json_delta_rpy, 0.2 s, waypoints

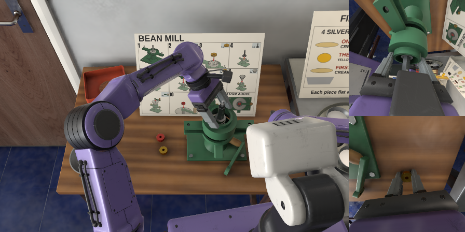R 360 -192 14, 0 0 -100, -1 -100 0, 27. L 450 -34 188, -39 -42 -82, 74 -67 0, 70. Base. Camera -34 160 979, 54 -6 -84, -16 -99 -3

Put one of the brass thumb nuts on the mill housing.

{"right": {"position": {"x": -0.3, "y": 0.0, "z": 0.3}, "grip": 0.00}, "left": {"position": {"x": 0.1, "y": -0.1, "z": -6.1}, "grip": 0.64}, "base": {"forward": -0.1, "left": 0.0, "turn_left": 0.0}}
